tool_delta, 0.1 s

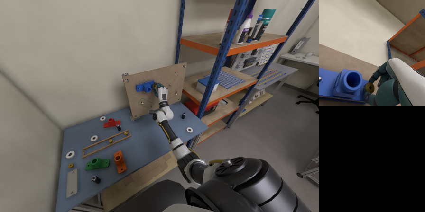R -35 399 645, -49 0 87, 27 -95 15, 10, tips 14 29 124, 16 64 125, 7 44 74, -10 41 65, -21 40 59. Base. Head -30 42. Camera 1544, 0 67 74, 100 0 0

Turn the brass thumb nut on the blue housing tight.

R501500499500500500506t501496500i500505500m500500499r500500500l500500500 B500500500
